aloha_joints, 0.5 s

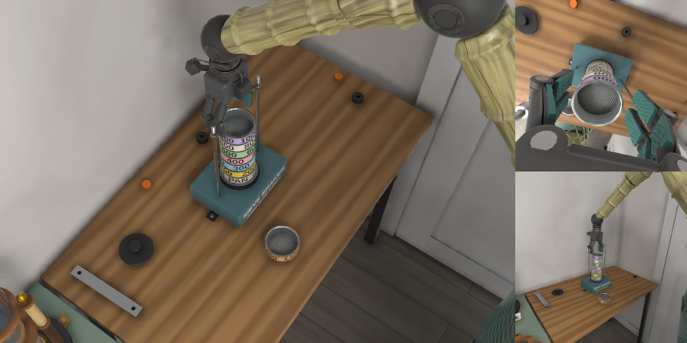R joints 145 7 -9 96 -1 -48 6, 769 -366 287, 0 -1 -100, -29 -96 1, 84. Torso joints 608. Camera 444 425 1458, 16 -49 -86, -95 -32 0
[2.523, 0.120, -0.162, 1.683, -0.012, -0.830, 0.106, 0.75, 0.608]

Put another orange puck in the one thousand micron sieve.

[2.334, 0.110, -0.182, 1.354, 0.058, -0.972, 0.250, 0.39, 0.608]
